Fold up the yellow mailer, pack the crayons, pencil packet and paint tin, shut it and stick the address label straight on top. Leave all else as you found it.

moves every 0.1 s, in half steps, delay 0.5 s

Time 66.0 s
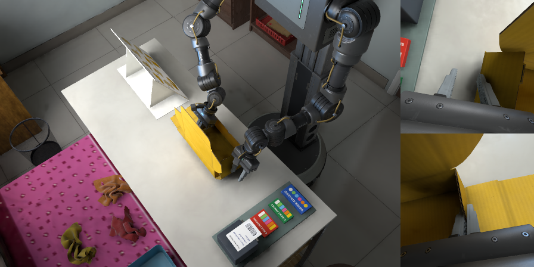C557 R465875489450580466444500583002e474777559 L508858428465591475443501582042e598807470

hold
hold
L488526508
L479544517500502500500
L480554519
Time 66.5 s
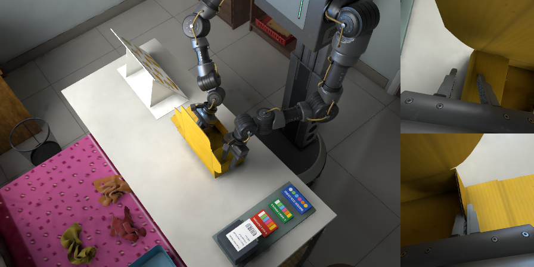C557 R465875489450580466445500583002e474777559 L501857438465590475444501583042e595806469

L486556512499500498497
L490556503498500501500
L493554495496500504500
L492548488496500509500
L493540486494500510497
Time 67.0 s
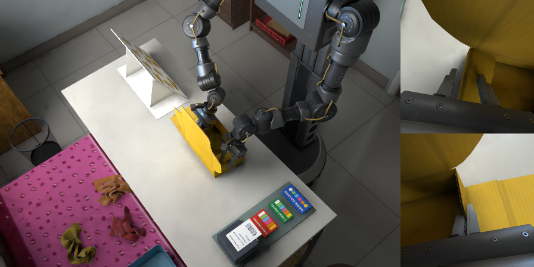C557 R465875489450580466445500583002e474777559 L499862441464590476444500583042e593806469

L498526483
L503514483499500503484
L504508482500500500500
L501508488500502500490
R493524499 L498506492498500501479
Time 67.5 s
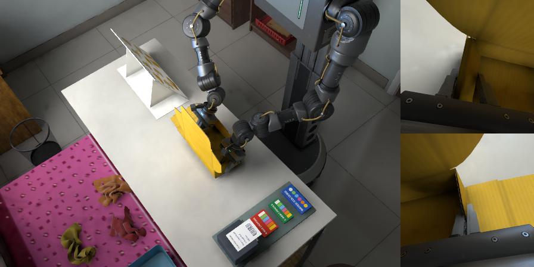C557 R465875489450580467445500583002e474777559 L497875440460587472444500583036e591806471

L496506493498500501500
hold
hold
L494504496
L494502496
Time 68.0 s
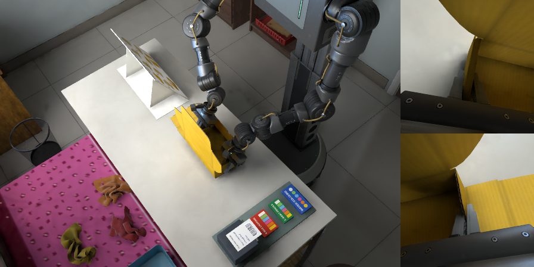C557 R465875489450580467444500583002e474777559 L498875438459587472444500583009e592806470

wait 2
L494520496498500501507
L494536496
L496544497
L496546497500500500507
L496544497500500500500
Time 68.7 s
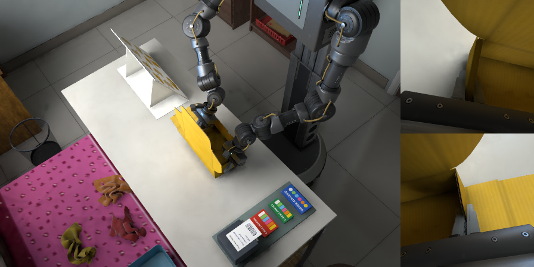C557 R465875489451580467444500583002e474777559 L498875438459587472444500583009e593806470

hold
hold
hold
hold
R496514500e502500495 L496524496497500504490
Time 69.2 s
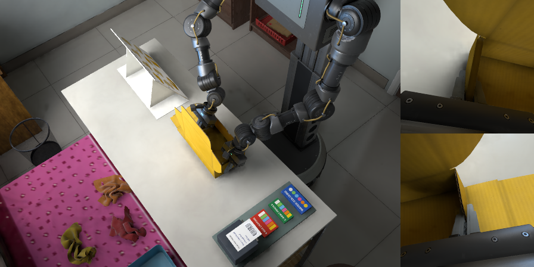C557 R465875489451580467445500583002e474778559 L498876438460587472444501583010e591805470

R498504501497500504520 L496510496
R499502503 L496506496
hold
L498506496497498504500
hold
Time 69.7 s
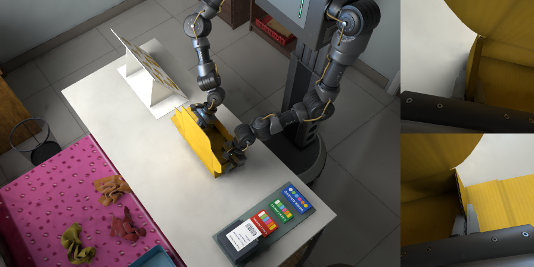C557 R465875489450580467445500583002e474777559 L498876439460587473444501583009e591806470

R500504500497498504500
hold
hold
R504502503
R510478506
